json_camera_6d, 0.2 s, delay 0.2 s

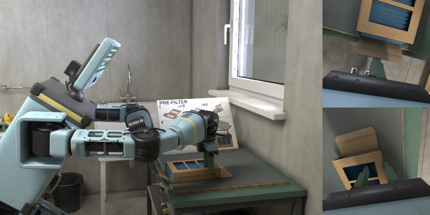R 197 248 1272, 6 97 24, 21 22 -95, 43. L -28 266 1284, 32 92 22, 20 16 -97, 0. Base. Camera 1294, -1 -98 -17
{"right": {"position": [0.197, 0.248, 1.272], "rotation": [0.976, -0.109, 0.190, 0.210, 0.219, -0.953], "gripper": 0.043}, "left": {"position": [-0.028, 0.266, 1.284], "rotation": [0.927, -0.350, 0.135, 0.201, 0.162, -0.966], "gripper": 0.000}, "base": [0.000, 0.000, 0.000]}

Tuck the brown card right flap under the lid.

{"right": {"position": [0.197, 0.268, 1.277], "rotation": [0.974, -0.104, 0.202, 0.218, 0.182, -0.959], "gripper": 0.037}, "left": {"position": [0.007, 0.236, 1.286], "rotation": [0.954, -0.253, 0.158, 0.203, 0.165, -0.965], "gripper": 0.000}, "base": [0.000, 0.000, 0.000]}
